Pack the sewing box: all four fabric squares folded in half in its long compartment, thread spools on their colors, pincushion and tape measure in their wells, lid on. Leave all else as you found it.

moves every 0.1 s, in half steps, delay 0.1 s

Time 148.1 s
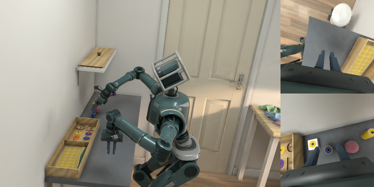C522 R430729725443582503506500600053e511667778 L478716567500600500400500498017e538680527

R496536502
R497536500
R497534500e491506495
R497532500
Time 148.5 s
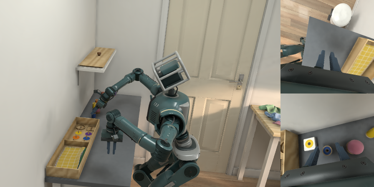C522 R429737725443582503506500600053e509669777 L478716567500600500400500498017e538680527

R500526500
R500518500
R500512500
hold
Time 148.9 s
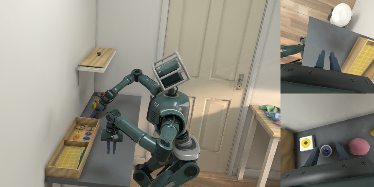C522 R429741725443582503506500600053e508671777 L478716567500600500400500498017e538680527

hold
hold
R500500500500500500460
R500500500500500500460
R500500500500500500460
